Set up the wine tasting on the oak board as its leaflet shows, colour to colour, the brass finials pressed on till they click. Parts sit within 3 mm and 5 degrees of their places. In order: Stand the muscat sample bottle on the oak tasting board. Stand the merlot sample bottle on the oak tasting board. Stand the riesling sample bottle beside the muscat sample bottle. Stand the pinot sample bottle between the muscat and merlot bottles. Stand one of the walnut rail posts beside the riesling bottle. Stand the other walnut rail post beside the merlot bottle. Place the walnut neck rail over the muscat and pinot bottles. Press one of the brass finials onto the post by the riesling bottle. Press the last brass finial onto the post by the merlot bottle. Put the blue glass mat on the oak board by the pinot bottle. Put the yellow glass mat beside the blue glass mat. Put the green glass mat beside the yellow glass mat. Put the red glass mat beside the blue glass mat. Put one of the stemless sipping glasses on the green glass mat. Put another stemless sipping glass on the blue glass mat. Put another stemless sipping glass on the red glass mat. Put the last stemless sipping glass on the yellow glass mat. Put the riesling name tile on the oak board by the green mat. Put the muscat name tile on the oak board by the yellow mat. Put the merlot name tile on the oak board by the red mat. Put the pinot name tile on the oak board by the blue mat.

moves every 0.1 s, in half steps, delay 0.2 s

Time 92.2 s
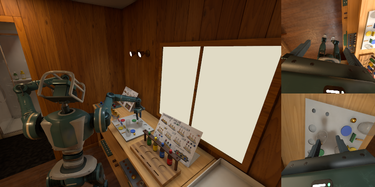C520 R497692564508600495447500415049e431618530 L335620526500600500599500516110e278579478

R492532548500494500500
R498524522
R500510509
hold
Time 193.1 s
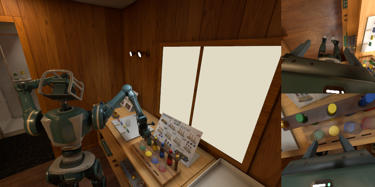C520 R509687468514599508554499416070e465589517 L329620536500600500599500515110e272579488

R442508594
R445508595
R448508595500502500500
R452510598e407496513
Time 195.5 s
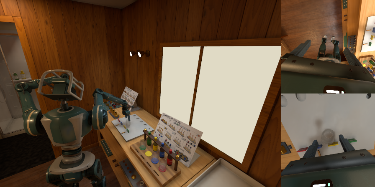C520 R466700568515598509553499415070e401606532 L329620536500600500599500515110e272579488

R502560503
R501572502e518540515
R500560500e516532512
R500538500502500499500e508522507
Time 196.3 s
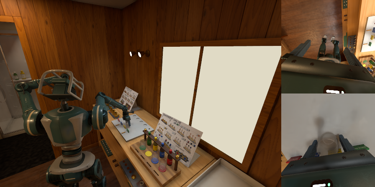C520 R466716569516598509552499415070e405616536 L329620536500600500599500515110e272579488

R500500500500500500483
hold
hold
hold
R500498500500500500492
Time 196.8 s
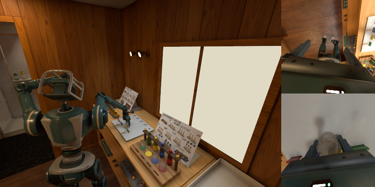C520 R466716569516598509552499415057e405616536 L329620535500600500599500515110e272579488

R500484500
R500466500
R500458500
R499462498
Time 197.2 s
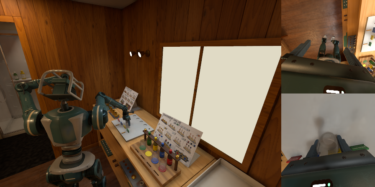C520 R467714569516598509552499415057e404614535 L329620536500600500599500515110e272579488

R500476500
R500492500
hold
hold
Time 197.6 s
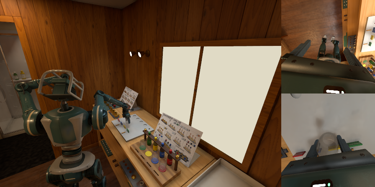C520 R466708569515598509552499415057e403611534 L329620535500600500599500515110e272579488

R505496484
R509492463e504476495
R515484437e510462492
R523478414500498500500e513454490
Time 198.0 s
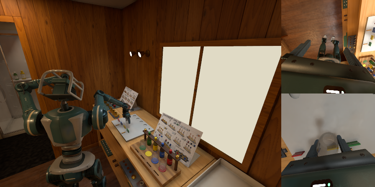C520 R467707565516598509552499415057e403609534 L329620536500600500599500515110e272579488

R526476403e517454490
R527478400e522456490
R527478400e529460491
R527476400e532464491
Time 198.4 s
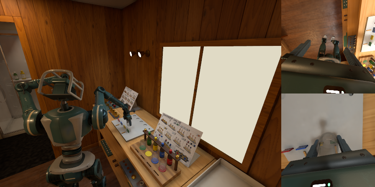C520 R472702545515598509553500415057e407599531 L329620535500600500599500515110e272579488

R529476399e536470494
R531476400e544476496
R535476403500498500500e552480499
R539476405e561484498
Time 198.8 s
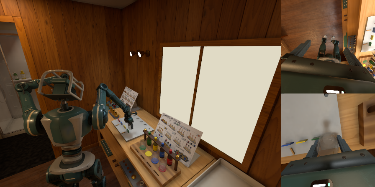C520 R478697523515598509553500415057e415592530 L329620535500600500599500515110e272579488

R542478408497498499500e570488498
R547476408
R551476410
R554476413500498500500
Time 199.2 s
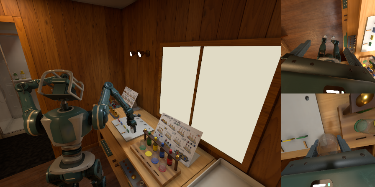C520 R487691502515599508554499416057e430589529 L329620536501600500599499515110e272579488

R560476414
R561476416
R562476418
R563476417
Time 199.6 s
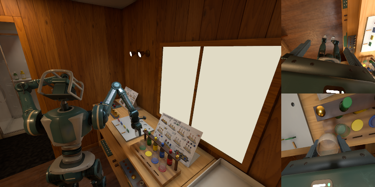C520 R499686483514599509555500416057e450589525 L329620536500600500599499515110e272579488

R563484417
R563500419499498498500e586516450
R552534432e582524450
R539566451e576534451
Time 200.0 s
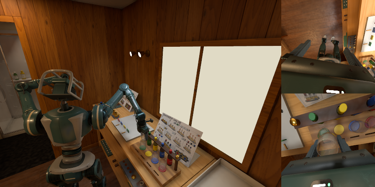C520 R512683465514599509555500417057e470591516 L329620536501600500599499515110e272579488

R522588474
R510594492
R501576502
R498550501
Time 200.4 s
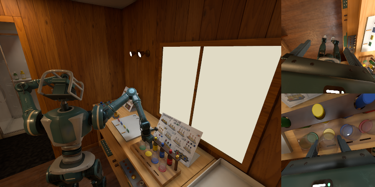C520 R518701458514599509556500417057e484599506 L329620535500600500599499515110e272579488

R498524501
R500506500
hold
hold
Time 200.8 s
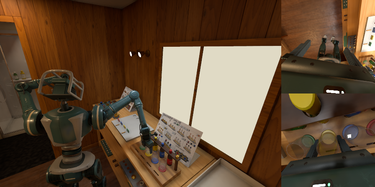C520 R518708458514599508556499417057e487602504 L329620536500600500599500515110e272579488

R501506502
R501514502
R501516502
R500514500
hold
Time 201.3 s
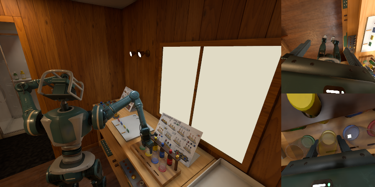C520 R518710458514599508556499417057e488603503 L329620536500600500599500515110e272579488

hold
R500500500498500501500
hold
hold
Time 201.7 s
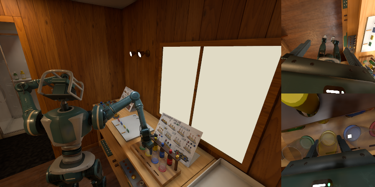C520 R518711458514599508556499417057e488603503 L329620535500600500599500515110e272579488

R500500500500500500513
hold
hold
hold
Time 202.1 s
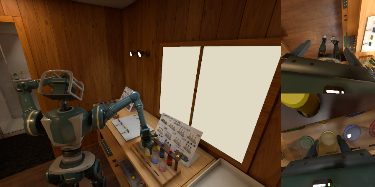C520 R518711458514599508556499417063e488603503 L329620535500600500599500515110e272579488

R500498500
R500482500
R500460500
R498432501
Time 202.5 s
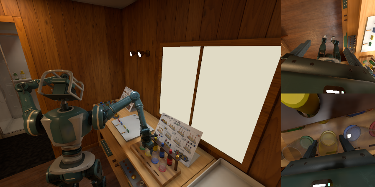C520 R518710458514599508556499417070e487603504 L329620535500600500599500515110e272579488

R494410506
R484406525501500502500
R472418545499500503500
R457450567499502503500
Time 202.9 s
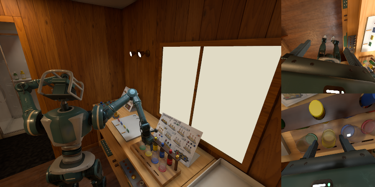C520 R517694459514599508556499417070e478595511 L329620535500600500599500515110e272579488

R446484585497502504500
R443508591498500505500
R443516591498500505500e414490539
R443518591e413492532
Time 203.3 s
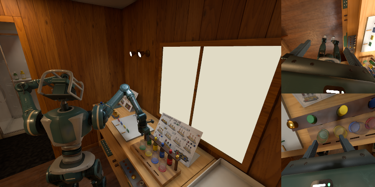C520 R508686475512599506555499416070e459590522 L329620535500600500599500515110e272579488

R441518592497502504500e410498527
R440518590498502505500
R443518591498500505500
R445518590
